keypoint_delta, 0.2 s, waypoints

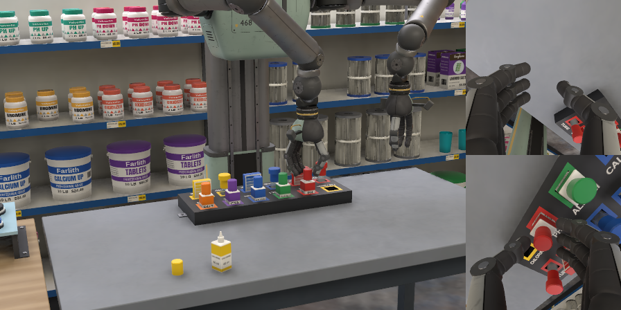R 194 507 1765, 1 100 0, -84 1 54, 34, tips 0 -26 144, 23 25 146, 0 26 147, -23 25 147. L 472 468 1889, 0 100 -1, -43 -1 -90, 36, tips 0 28 145, 23 -26 147, 0 -26 147, -23 -25 147. Base. Camera 608, -1 25 97, 100 3 0

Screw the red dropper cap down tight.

R500500501514500525488500475t500499500i500500500m500500500r500500500 L500500500503501505499501497t500500500i500500500m500500500r500500500 B500500500
